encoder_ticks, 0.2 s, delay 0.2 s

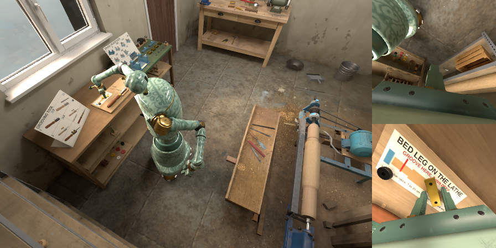R joints 61 86 -68 76 117 -85 13, 400 -632 788, -1 0 -100, 1 -100 0, 35. L joints -51 0 66 120 117 -98 -57, 67 456 747, 45 -25 -86, 51 86 1, 0. Torso joints 239. Base. Camera 294 927 2059, -29 -53 -80, -88 48 0
2739,3024,1276,2907,3376,1087,2192,35,1462,2044,2804,3417,3374,930,1396,0,239,0,0,2048

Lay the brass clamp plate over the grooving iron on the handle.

2740,3023,1276,2906,3377,1085,2192,0,1462,2043,2804,3417,3373,930,1396,0,239,0,0,2048
